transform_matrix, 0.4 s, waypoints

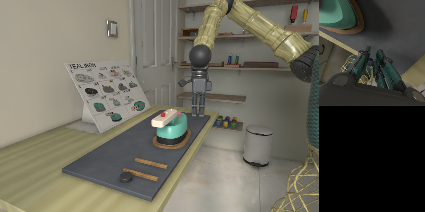R 576 -207 67, 0 0 -100, -27 -96 0, 17. Camera 830 582 306, -11 -96 -25, -99 12 0
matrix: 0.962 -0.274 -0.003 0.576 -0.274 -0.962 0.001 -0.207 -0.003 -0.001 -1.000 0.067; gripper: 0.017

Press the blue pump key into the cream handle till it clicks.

matrix: 0.990 0.138 -0.004 0.630 0.138 -0.990 0.000 -0.145 -0.004 0.000 -1.000 0.122; gripper: 0.008
